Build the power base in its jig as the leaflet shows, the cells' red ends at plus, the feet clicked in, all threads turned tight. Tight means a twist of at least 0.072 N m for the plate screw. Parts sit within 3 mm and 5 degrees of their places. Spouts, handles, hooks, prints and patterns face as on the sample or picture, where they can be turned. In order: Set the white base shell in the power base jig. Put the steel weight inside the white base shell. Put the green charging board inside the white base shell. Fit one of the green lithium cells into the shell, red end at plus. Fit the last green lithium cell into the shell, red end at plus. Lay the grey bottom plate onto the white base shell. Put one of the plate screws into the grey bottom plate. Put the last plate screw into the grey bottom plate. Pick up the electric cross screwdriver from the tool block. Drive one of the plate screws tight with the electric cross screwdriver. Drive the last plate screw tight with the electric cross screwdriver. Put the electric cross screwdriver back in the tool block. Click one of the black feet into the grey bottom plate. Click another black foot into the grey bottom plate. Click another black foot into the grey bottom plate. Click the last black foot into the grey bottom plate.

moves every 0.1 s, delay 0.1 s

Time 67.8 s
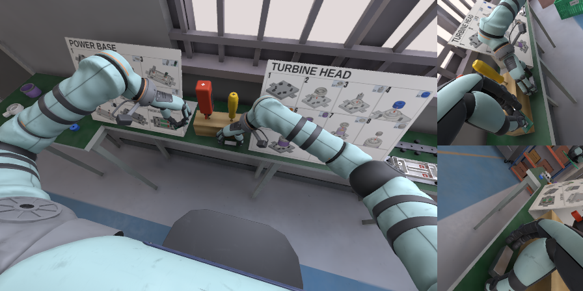C561 R503629325500600500401500517058t513504605i520574606m505574605e580588275 L464593322500600500404500471008t513472605i520452605m506451605e380571285 E514552

hold
Rt500504500i500496500m500495500
Rt500504500i500496500m500495500
Ri500495500m500495500
Rt500504500i500495500m500495500
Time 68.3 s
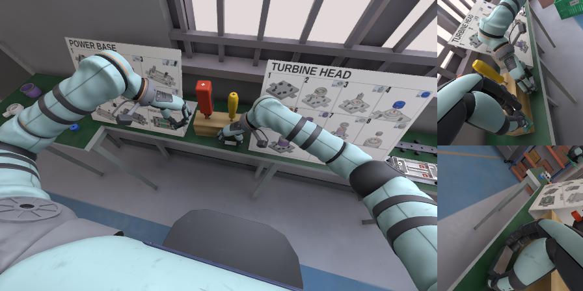C561 R503629325500600500401500517045t513510605i520568606m505567606e580588275 L464593322500600500404500471008t513472605i520452605m506451605e380571285 E514552

Rt500504500i500495500m501499500
Rt500504500i500495500
Rt500501500i500499500m500499500
Rt500505499i499497499m500496499
Rt501510499i499495499m500494499
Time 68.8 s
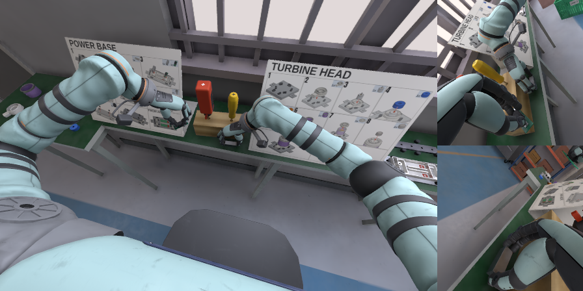C561 R503629325500600500401500517042t513511605i520565606m505565606e580588275 L464593322500600500404500471008t513472605i520452605m506451605e380571285 E514552

Rt501513498i499494499m500493498
hold
Rt500513498i500493499m500493498
hold
hold
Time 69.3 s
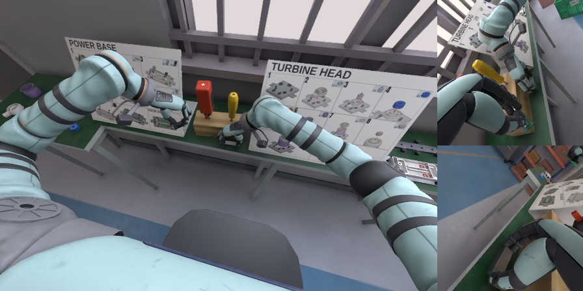C561 R503630325500600500401500517039t513512604i520564605m506564605e580588275 L464593322500600500404500471008t513472605i520452605m506451605e380571285 E514552

hold
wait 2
R500498499 Lt499493498i500502500
hold
hold
R501498499
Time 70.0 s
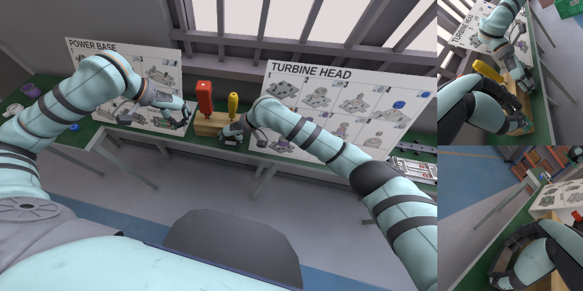C561 R502629325500600500401500517039t513512604i521564605m506564605e579588275 L464593322500600500404500471008t513472605i521452606m506450605e380571285 E514552

R501496499
R501486499500501500500
R501474499500503500500t502513498i499493499
R506461497500507500500
R515454493500510500500
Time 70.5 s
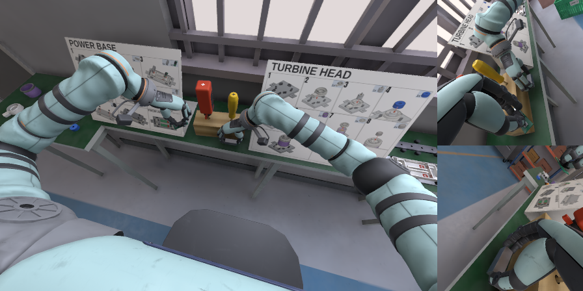C561 R503622325500600500402500520039t513512604i520564605m506564605e583583277 L464593322500600500404500471008t513472605i521452606m506450605e380571284 E514552

R532462485500512500500
R547474478500512500500e545490476
R555480476500512500500e548492467
R557483475499512500500
R557484475499512500500
